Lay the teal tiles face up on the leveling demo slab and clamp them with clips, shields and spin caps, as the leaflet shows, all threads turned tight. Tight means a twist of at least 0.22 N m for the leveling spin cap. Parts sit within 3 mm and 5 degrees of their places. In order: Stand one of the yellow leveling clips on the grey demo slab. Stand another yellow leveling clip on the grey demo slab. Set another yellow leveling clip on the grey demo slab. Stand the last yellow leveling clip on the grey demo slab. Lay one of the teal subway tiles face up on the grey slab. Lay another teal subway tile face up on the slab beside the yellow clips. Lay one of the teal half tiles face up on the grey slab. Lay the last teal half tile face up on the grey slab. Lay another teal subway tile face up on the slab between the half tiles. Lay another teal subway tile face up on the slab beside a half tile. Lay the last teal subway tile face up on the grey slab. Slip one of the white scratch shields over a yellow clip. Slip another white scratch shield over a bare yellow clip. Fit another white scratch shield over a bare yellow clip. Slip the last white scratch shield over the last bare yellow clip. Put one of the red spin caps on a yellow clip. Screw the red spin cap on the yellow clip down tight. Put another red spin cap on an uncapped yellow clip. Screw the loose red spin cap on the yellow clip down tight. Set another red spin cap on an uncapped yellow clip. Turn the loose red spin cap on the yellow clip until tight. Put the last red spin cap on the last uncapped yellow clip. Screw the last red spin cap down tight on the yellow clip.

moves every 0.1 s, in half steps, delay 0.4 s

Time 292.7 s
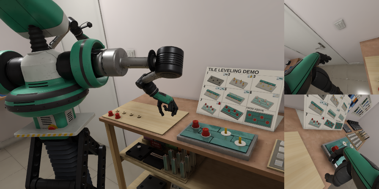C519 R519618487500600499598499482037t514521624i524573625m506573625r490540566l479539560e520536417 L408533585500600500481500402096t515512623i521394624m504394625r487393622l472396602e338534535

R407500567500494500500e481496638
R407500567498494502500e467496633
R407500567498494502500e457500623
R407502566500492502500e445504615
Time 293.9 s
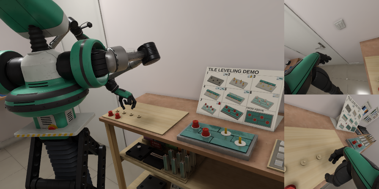C519 R463619530500600499600500495037t514521624i524573625m506573625r490540566l479539560e505536492 L407533585500600500481500402096t515512623i521394624m504394625r487393622l472396602e338534535

R475534517
R495526505
hold
hold
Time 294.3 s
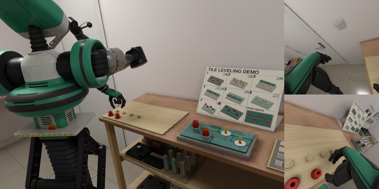C519 R446621543500600499600500499037t514520624i524573625m506573625r490540566l479539560e489541504 L407533585500600500481500402096t515512623i521394624m504394625r487393622l472396602e338534535

hold
R498516500e493502504
R498532500
R498538500
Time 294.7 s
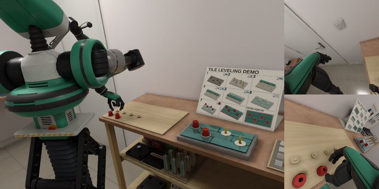C519 R444625544500600500600500500037t514520624i524573625m506573625r490540566l479539560e485544506 L408533585500600500481500402096t515512623i521394624m504394625r487393622l472396602e338534535

R498536500
R498530500
R500526500
R500516498
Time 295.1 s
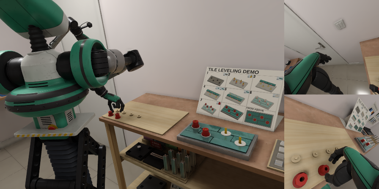C519 R444629544500600500600500500037t514520624i524573625m506573625r490540566l479539560e484544506 L407533585500600500481500402096t515512623i521394624m504394625r487393622l472396602e338534535

R500506500502500500500
hold
Rt501502500i500498500m500498500
Rt501504500i500496500m500496500
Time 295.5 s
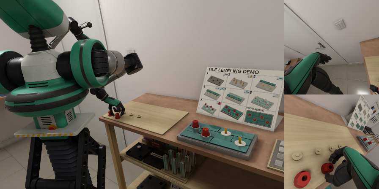C519 R444635544500600500600500500037t514520624i524573625m506573625r490540566l479539560e482548506 L407533585500600500481500402096t515512623i521394624m504394625r487393622l472396602e338534535

hold
Rt500504500i500496500m500496500
Rt500503500i500496500m500496500
Rt500503500i500496500m500496500
Rt500503500i500496500m500496500
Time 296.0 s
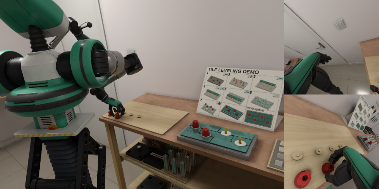C519 R444635544500600501600500500034t515522624i524571625m506571625r490540566l479539560e482549506 L407533585500600500481500402096t515512623i521394624m504394625r487393622l472396602e338534535

Rt500504500i500496500m500496500
Rt500499500i500501500m500496500
Rm501496500
Rt500504499i500497499m500499499
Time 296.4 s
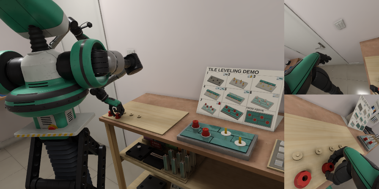C519 R444635544500600501600500500025t515526624i524566625m506565625r490540566l479539560e482549506 L407533585500600500481500402096t515512623i521394624m504394625r487393622l472396602e338534535

Rt501514497i499493499m500497498r500500498l500500498
R500498498t501515497r500500497l500500497
R500488498t501511498l501500497
R500476500t501512497i499493498m500495498r500500497l501500497
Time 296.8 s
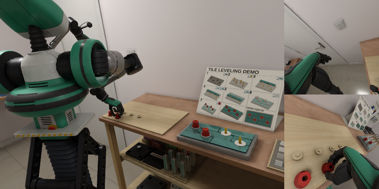C519 R444635544500600501600500500024t515525624i524566625m506562625r490540566l479539560e482549506 L407533585500600500481500402096t515512623i521394624m504394625r487393622l472396602e338534535

R500472500t502513496i499491497m500494498r500500497
R500474500l500500498
R500484500t502514496i499491497m500494498r500500497l500500498
Rl500500498
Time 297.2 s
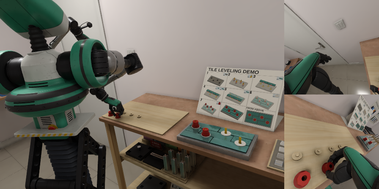C519 R444634544500600501600500500020t515529624i524565626m506563625r490540563l479539557e482548506 L407533585500600500481500402096t515512623i521394624m504394625r487393622l472396602e338534535

hold
Rr500501497l500501498
R500496500
R500472500e506480501
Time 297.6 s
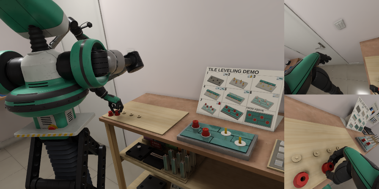C519 R444630544500600501600500500020t515529624i524565625m506562625r490540560l479539554e484546506 L407533585500600500481500402096t515512623i521394624m504394625r487393622l472396602e338534535

R504444497e514464499
R523428491i498491498r499501499l500501499
R545432481500498500500
R573456469500496502500t503517495i498490497m499493497r499502499
R596482458501496504500t503519494i498489496m499492497l500501500
